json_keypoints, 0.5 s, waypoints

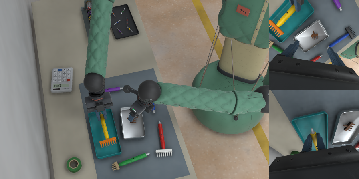R 919 -429 54, 19 17 -97, -66 75 0, 17. L 856 -275 123, -6 -25 -97, -97 24 0, 96. Camera 1620 117 1555, -49 -26 -83, -44 90 -2
{"right": {"points": [896.0, -449.4, 170.3, 930.7, -442.7, 54.2, 906.6, -415.2, 54.3]}, "left": {"points": [863.0, -245.1, 239.1, 799.5, -261.2, 122.9, 912.1, -289.6, 123.4]}}

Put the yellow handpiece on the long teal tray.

{"right": {"points": [899.5, -449.1, 169.8, 929.2, -436.8, 53.8, 916.3, -421.5, 53.8]}, "left": {"points": [863.2, -244.7, 240.1, 799.8, -260.9, 123.9, 912.3, -289.3, 124.4]}}
